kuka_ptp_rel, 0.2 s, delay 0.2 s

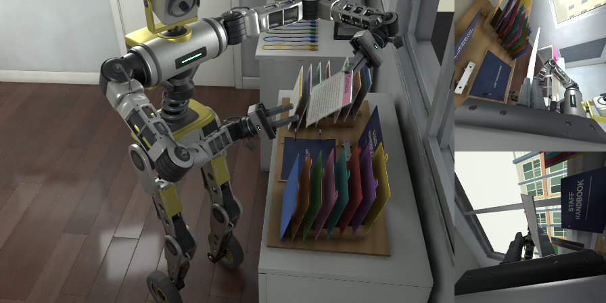R joints 61 6 -112 105 -65 -77 19, 378 153 1072, 70 59 40, 34 22 -91, 30. L joints 100 74 -99 74 -21 88 -29, 445 333 1162, 4 -92 -40, -51 -36 78, 3. Torso joints 468. Base. Camera 1175 -778 1894, -60 51 -62, 67 74 -5

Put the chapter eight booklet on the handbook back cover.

R: PTP_REL {A1 -0.01, A2 -0.02, A3 0.00, A4 0.02, A5 0.00, A6 -0.01, A7 -0.05}
L: PTP_REL {A1 -1.34, A2 -3.12, A3 -1.99, A4 -2.28, A5 4.11, A6 0.13, A7 0.87}
L: GRIP(0.0)
